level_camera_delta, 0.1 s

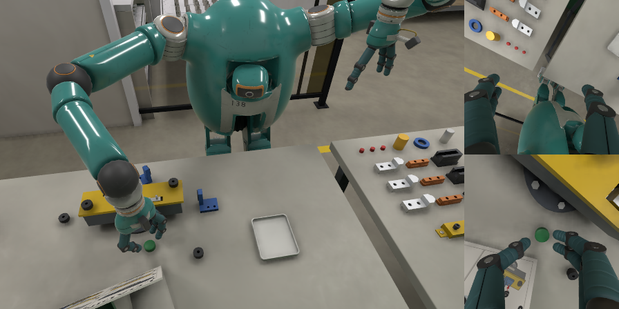R -198 655 363, 3 100 3, 67 -4 75, 35, tips 0 -26 146, 12 26 146, -12 26 147. L 369 395 703, 0 100 -1, -81 -1 -59, 126, tips 0 75 145, 12 -74 147, -12 -74 147. Base. Camera 1548, 1 70 71, 100 -2 0

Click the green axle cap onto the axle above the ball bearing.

R500518499500499500501t500500500i500499500m500499500 L500500500 B500500500
